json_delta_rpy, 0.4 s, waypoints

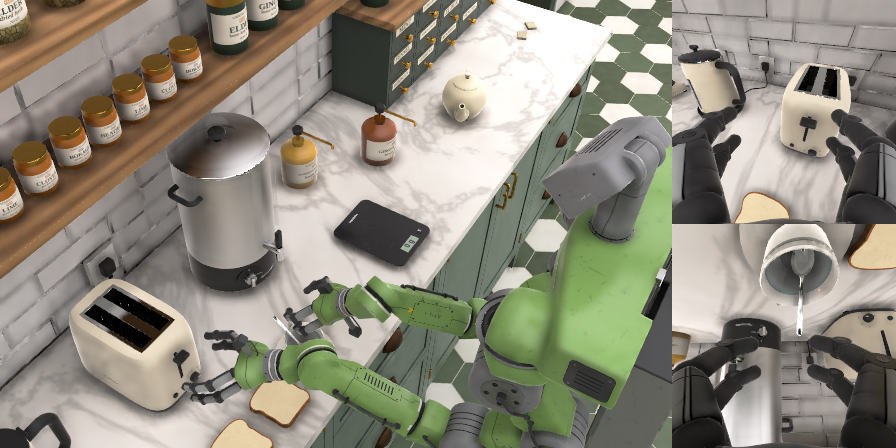R 588 67 152, 77 0 -64, 0 100 0, 52, tips 18 -33 135, 18 34 136, -18 34 136, -18 -35 136. L 632 342 226, 88 32 -34, 34 -94 0, 105, tips 18 61 147, 18 -61 147, -18 -61 147, -18 61 147. Camera -60 934 1526, 38 -59 -72, -84 -54 0

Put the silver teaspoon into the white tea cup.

{"right": {"position": {"x": -15.0, "y": -61.2, "z": 55.4}, "rotation": {"roll": 0.0, "pitch": 3.8, "yaw": -0.2}, "grip": 0.63, "thumb": {"thumb_x": 0.0, "thumb_y": -14.0, "thumb_z": 12.0}, "index": {"index_x": 0.0, "index_y": 13.0, "index_z": 11.0}, "middle": {"middle_x": 0.0, "middle_y": 14.0, "middle_z": 11.0}, "ring": {"ring_x": 0.0, "ring_y": -13.0, "ring_z": 11.0}}, "left": {"position": {"x": 0.3, "y": -0.7, "z": 0.1}, "thumb": {"thumb_x": 0.0, "thumb_y": -0.8, "thumb_z": 0.7}, "index": {"index_x": 0.0, "index_y": 0.3, "index_z": -0.1}, "middle": {"middle_x": 0.0, "middle_y": -0.3, "middle_z": -0.1}, "ring": {"ring_x": 0.0, "ring_y": 0.3, "ring_z": -0.1}}}
